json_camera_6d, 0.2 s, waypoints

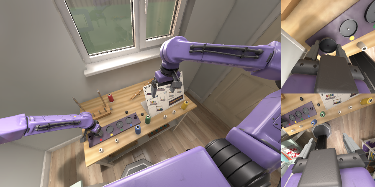R 112 -8 475, 0 66 76, 95 -24 20, 94. L -320 288 695, 0 65 76, 95 23 -20, 57. Base. Camera 783, 0 -65 -76
{"right": {"position": [0.112, -0.008, 0.475], "rotation": [-0.310, -0.718, 0.623, 0.951, -0.235, 0.203], "gripper": 0.094}, "left": {"position": [-0.320, 0.288, 0.695], "rotation": [0.303, -0.720, 0.624, 0.953, 0.229, -0.198], "gripper": 0.057}, "base": [0.000, 0.000, 0.000]}

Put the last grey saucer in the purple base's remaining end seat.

{"right": {"position": [0.112, -0.008, 0.475], "rotation": [-0.310, -0.718, 0.623, 0.951, -0.235, 0.203], "gripper": 0.094}, "left": {"position": [-0.320, 0.293, 0.702], "rotation": [0.303, -0.720, 0.624, 0.953, 0.229, -0.198], "gripper": 0.054}, "base": [0.000, 0.000, 0.000]}
